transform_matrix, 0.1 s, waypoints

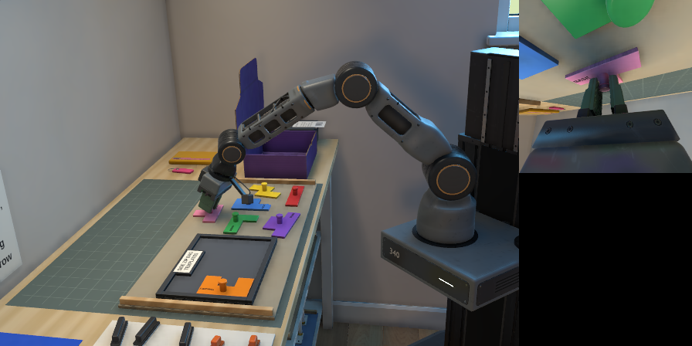R 535 -382 858, 26 -37 -89, 82 57 0, 16. Base. Camera 1067 899 1451, -45 -82 -35, -87 49 -6
matrix: -0.508 0.822 0.257 0.535 0.732 0.569 -0.374 -0.382 -0.454 -0.002 -0.891 0.858; gripper: 0.016
base: 0.000 0.000 0.000

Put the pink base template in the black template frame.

matrix: -0.579 0.761 0.293 0.544 0.677 0.649 -0.346 -0.364 -0.453 -0.002 -0.891 0.888; gripper: 0.008
